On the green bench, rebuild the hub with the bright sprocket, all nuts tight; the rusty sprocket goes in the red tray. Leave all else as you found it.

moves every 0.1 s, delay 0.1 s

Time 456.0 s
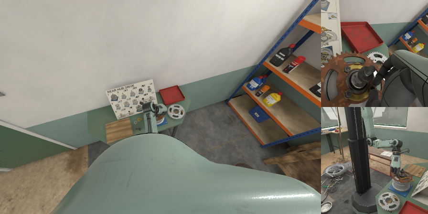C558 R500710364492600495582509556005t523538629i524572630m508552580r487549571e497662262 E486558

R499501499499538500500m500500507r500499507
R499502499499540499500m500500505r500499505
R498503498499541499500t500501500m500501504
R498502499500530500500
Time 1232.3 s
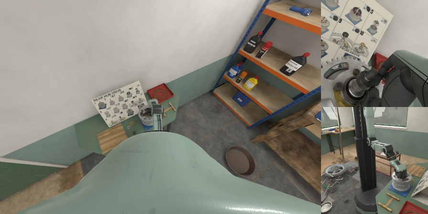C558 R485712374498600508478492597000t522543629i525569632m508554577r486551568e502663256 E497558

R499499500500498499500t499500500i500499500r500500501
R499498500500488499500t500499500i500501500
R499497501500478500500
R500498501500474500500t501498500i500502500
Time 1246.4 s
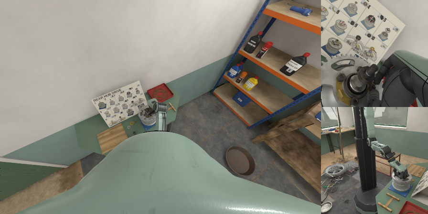C558 R484713374497600507455492589005t522539629i524574631m508552588r487548578e503663260 E497558

Rm500500502
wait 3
R500499499
hold
hold
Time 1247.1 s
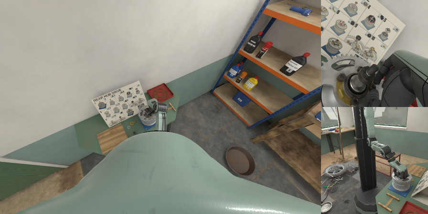C558 R484712374497600507455492589005t522539629i524574631m508552590r487548579e503663259 E497558

hold
Rt500497500i499503500
Rt501493500i499506500
R499499500t501490500i499509500
Rt500489500i499510500
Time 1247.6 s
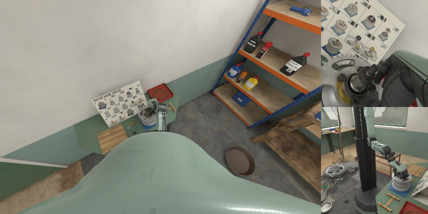C558 R484712374497600507455492589014t522533628i523580631m508552590r487548579e503663259 E497558

hold
hold
hold
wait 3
R501498500
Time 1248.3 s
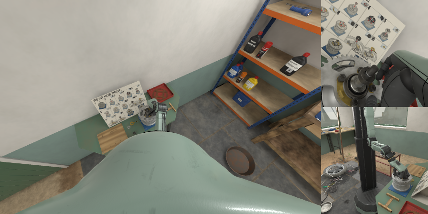C558 R484712374497600507455492589025t522526628i522587631m508552590r487548579e503663259 E497558

R501495500
R500491500
R500487500
R500481498
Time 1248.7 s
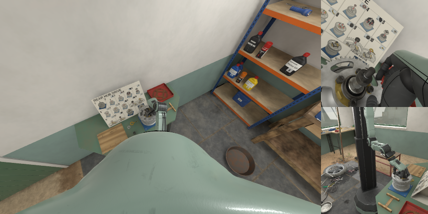C558 R484708374497600507455492589025t522526628i522587631m508552590r487548579e503663260 E497558

R500474496
R498470493
R495471491499501500500
R491475490
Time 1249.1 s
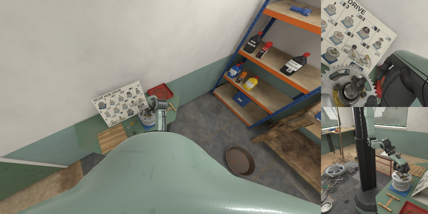C558 R483696371497600507456492590025t522526628i522587631m508552590r487548579e503663259 E497558

R487483491498501499500
R482492491
R473500491499502500500
R466508489499502500500
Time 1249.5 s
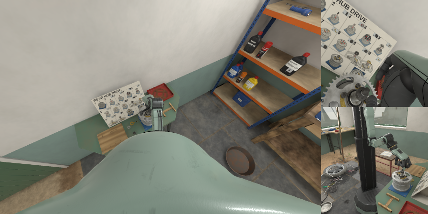C558 R475692367498600505458494591025t522526628i522587631m508552590r487548579e501663257 E497558

R460517488499502499500
R456523489499503499500
R455526490499503500500
R456529490499502500500
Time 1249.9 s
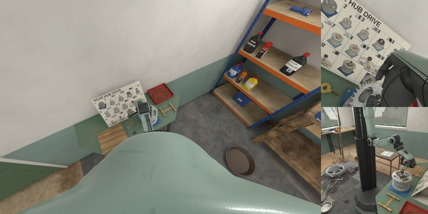C558 R456701362500600503462497592025t522526628i522587631m508552590r487548579e499663254 E497558

R459532491499502499500
R463535492499502500500
R470537494500502500500
R479539495500502500500
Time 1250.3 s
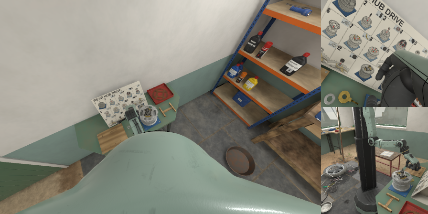C558 R440716358501600502465499594025t522526628i522587631m508552590r487549579e496663256 E497558

R488540497499502501500
R494540499499502501500
R499536500499502501500
R501530500500502501500
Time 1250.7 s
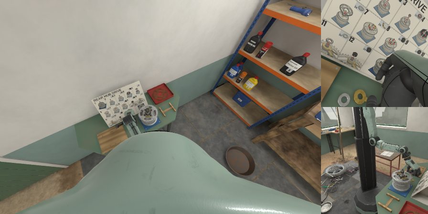C558 R436733357501600500468501595025t522526628i522587631m508552590r487549579e494663258 E497558

R502523500
R502517500
R501511500500501500500
R500506501
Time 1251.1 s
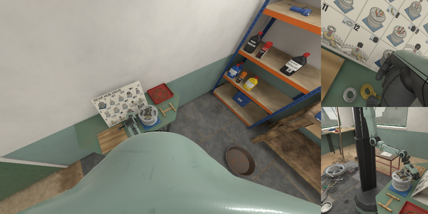C558 R437742357501600500469500595025t522526628i522587631m508552590r487549579e494662259 E497558

R500502501
hold
hold
hold
R500504499
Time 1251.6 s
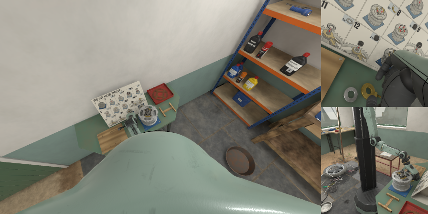C558 R437742357501600500470500595025t522526628i522587631m508552590r487549579e494662259 E497558

R499508499500500501500
R498509499
R499509499
R500507500
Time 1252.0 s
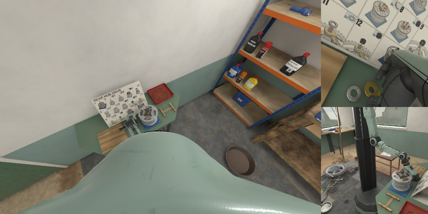C558 R436746357500600500470500595025t522526628i522587631m508552590r487549579e493662260 E497558

R500505500
hold
hold
hold
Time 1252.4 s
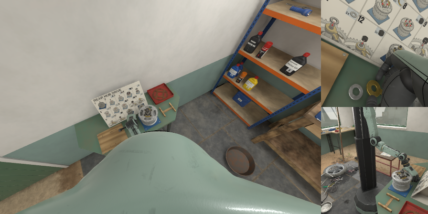C558 R436747357500600500470500595025t522526628i522587631m508552590r487549579e493662260 E497558

hold
Rt500503500i500496500
Rt500505500i500495500
Ri500495500
Rt500503500i501495500
Rt500502500i501495500
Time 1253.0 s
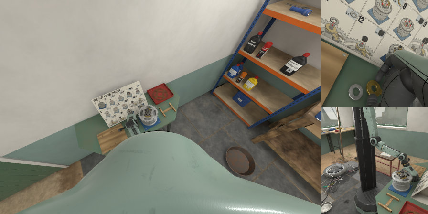C558 R436747357500600500470500595018t522530628i523581631m508552590r487549579e493662260 E497558

Rt500498500i500499500
Rt500501499i500498499m500500498r500500499
Rt501505498i501495497m500499496r500500496
Rt501502499i501497498
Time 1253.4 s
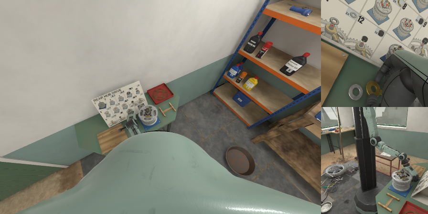C558 R436747357500600500470500595018t522529629i523579631m508552589r487549579e493662260 E497558

Rt501504499i501495498m500500496r500500496
R500498500t500504499i501493498m500500496r500500497
R500495500m500500496r500500497
R499489501500499500500t500505498m500500496r500501497
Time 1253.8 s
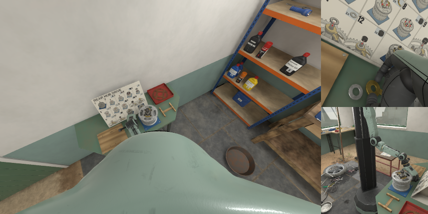C558 R436747357500600500470500595017t523530629i523580631m508552583r487549574e493662260 E497558

R498482501t500506497i501492497m500500497r500501497
R495473503500499500500t500507497m500501497r500501497
R492465505500498499500
R491458507500497499500m500501497r500501498
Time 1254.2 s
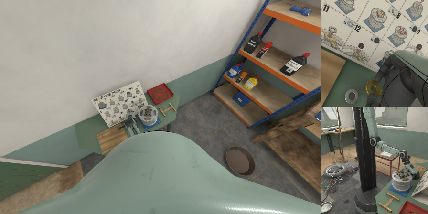C558 R435737358500600500468500595017t522530629i523580631m508552579r487550570e493662259 E497558

R493454509500496500500
R499453510500496500500
R507455510499497500500m500501499r500501499
R517458509499497500500
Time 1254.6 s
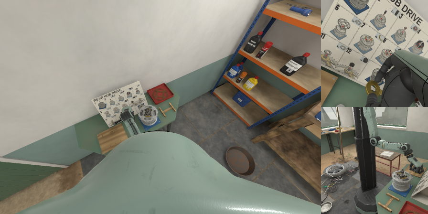C558 R433717362500600501463499593017t522530629i523580631m508553577r487551568e493662261 E497558

R526459510500497500500
R533461511500498500500
R538465512499498500500
R541470511
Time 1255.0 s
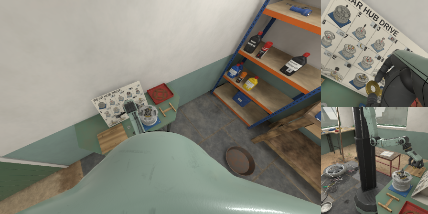C558 R445699366500600501459499591018t522530629i523580631m508554576r487551568e495662263 E497558

R544475509500499500500
R544482506500499499500
R541489502
R536496499
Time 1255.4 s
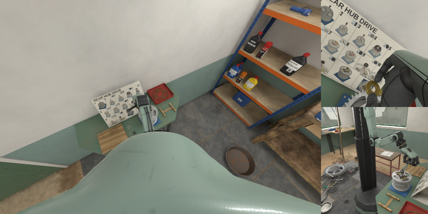C558 R464689369500600501457499590018t522530629i523580631m508554576r487551568e499662264 E497558

R530503497499500500500
R522508497
R514511497
R507511498
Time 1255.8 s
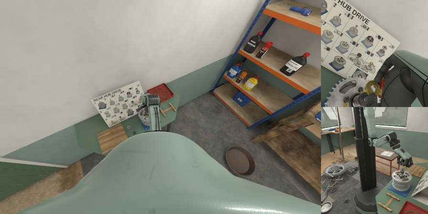C558 R476691368499600500457500590018t522530629i523580631m508554576r487551568e501662262 E497558

R502509499
R500505500
hold
R500500500
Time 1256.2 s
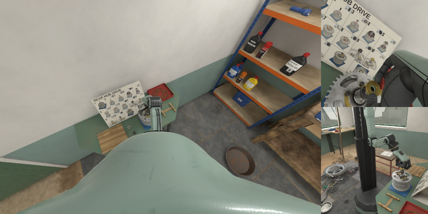C558 R477694368500600500457500590018t522530629i523580631m508554576r487551568e502663261 E497558

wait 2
R500501500501499500500
R499502500
hold
R500502499
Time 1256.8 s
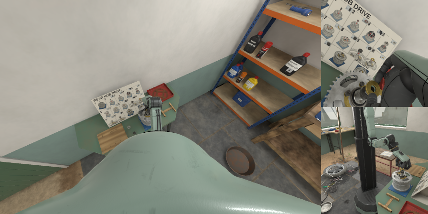C558 R477695368500600501456499590018t522530629i523580631m508554576r487551568e502663260 E497558

hold
R501502500
R500502501
R499502501
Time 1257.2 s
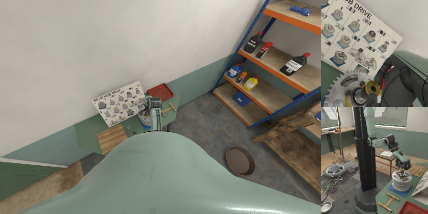C558 R477696368500600501456499590018t522530629i523580631m508554576r487551568e502663260 E497558

R500502500
hold
hold
R500500500
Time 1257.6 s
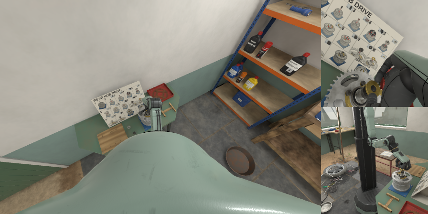C558 R477697368500600501456499590018t522530629i523580631m508554576r487551568e502663260 E497558

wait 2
R500503500
R500505500
R500507499
R500507500
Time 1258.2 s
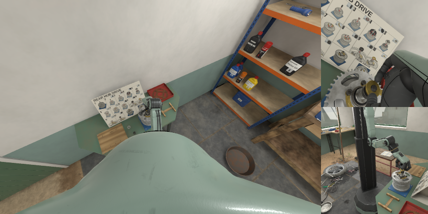C558 R477698368500600501456499590018t522530629i523580631m508554576r487551568e502663259 E497558

R500506500
R500505500t499507497
R500504500
R500502500
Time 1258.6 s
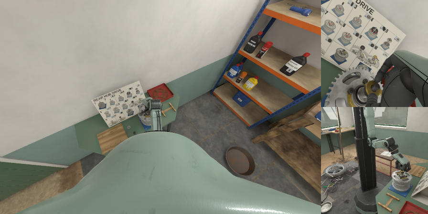C558 R477701368500600500456500590018t522530629i523580631m508554576r487551568e502663259 E497558

hold
hold
Rt500503498i501496498
Rt501500500i500499500
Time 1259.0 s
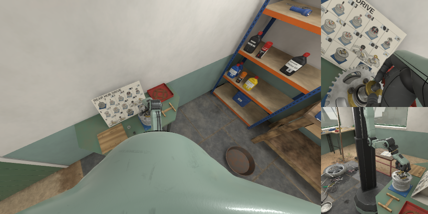C558 R477701368500600501456499590017t522530629i523580631m508554576r487551568e502663259 E497558

Rt500499500i500501500
hold
Rt500498500i500502500
Rt500498500i500504500m500499505r500498505
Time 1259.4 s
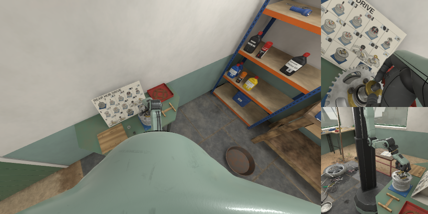C558 R477701368500600501456499590019t522529629i523581631m508554576r487551568e502663259 E497558

Rt500499499i499503499m500498509r500499506
Rm500498509r500499506
Rt500501500m500500507r500499506
R500499500m500501505r500499506
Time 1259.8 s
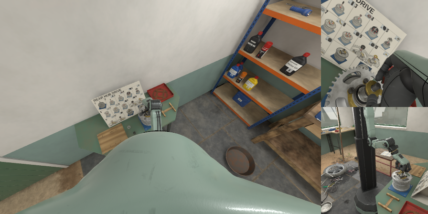C558 R477701368500600501456499590021t522528629i523584630m508552586r487550575e502663259 E497558

R500497500r500499504
R500494500
R500490500
R500488500r500500501
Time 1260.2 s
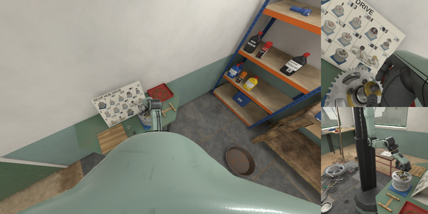C558 R477699368500600501456499590020t522529629i522584630m508553589r487549579e502663259 E497558

R499487499
R497488499
R491492497
R483497494
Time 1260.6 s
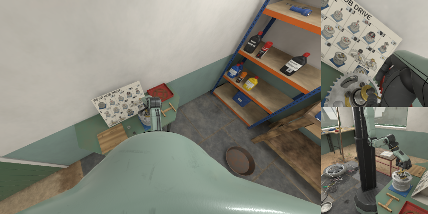C558 R475694367500600501456499590020t522529629i522584630m508553589r487549580e501663260 E497558

R474504491
R466512488500501500500
R461519486
R459525485500501500500
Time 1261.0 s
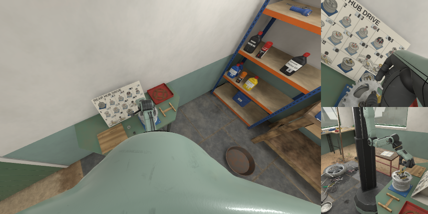C558 R461698362500600500457500591020t522529629i522584630m508553589r487549580e500663256 E497558

R459531484
R461535484500501500500
R464537486
R467540486500501501500
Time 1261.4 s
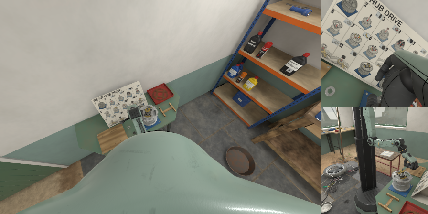C558 R444713355501600500459500591020t522529629i522584630m508553589r487549580e498663253 E497558

R471541487500502501500
R477540489
R483536491501501501500
R488533493
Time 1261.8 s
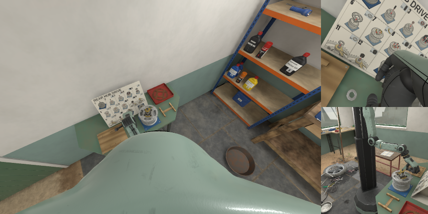C558 R433731350501600500461500592020t522529629i522584630m508553589r487549580e497663253 E497558

R492528495500501501500
R496522497
R498516499
R499511500
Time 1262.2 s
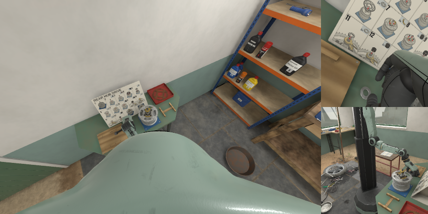C558 R431741349500600500462500592020t522529629i522584630m508553589r487549580e495663255 E497558

R500506500
hold
hold
hold
hold
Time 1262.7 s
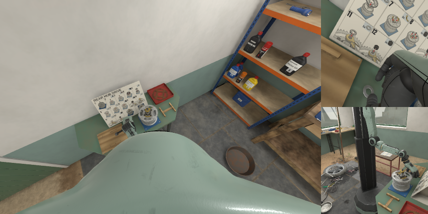C558 R431743349500600500462500592020t522529629i522584630m508553589r487549580e495663255 E497558

R499503499
R499507499500501500500
R499509499
R499509499
R500507499
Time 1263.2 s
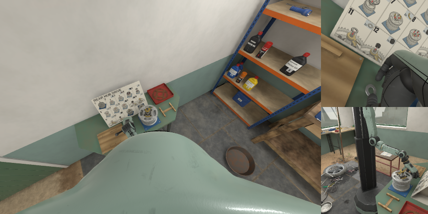C558 R430746348500600500462500593020t522529629i522584630m508553589r487549580e494663256 E497558

R500504500
R500502500
R500501500
hold
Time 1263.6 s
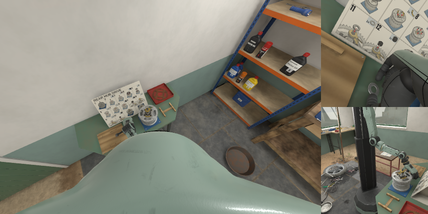C558 R430748348500600500462500593020t522529629i522584630m508553589r487549580e494663256 E497558

hold
Rt500503499i500497500
Rt500505499i500495500
Rt500504500
Ri500495500
